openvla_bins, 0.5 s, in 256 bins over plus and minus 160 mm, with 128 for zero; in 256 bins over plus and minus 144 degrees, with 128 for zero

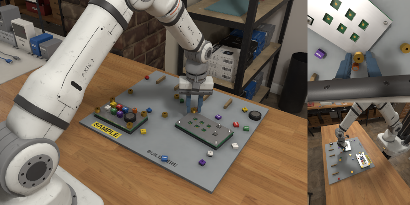R 141 22 1042, 1 82 57, -100 -2 5, 27. Base. Camera 1508, 0 -82 -57

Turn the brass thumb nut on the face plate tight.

128 128 128 128 84 97 62 128 128 128
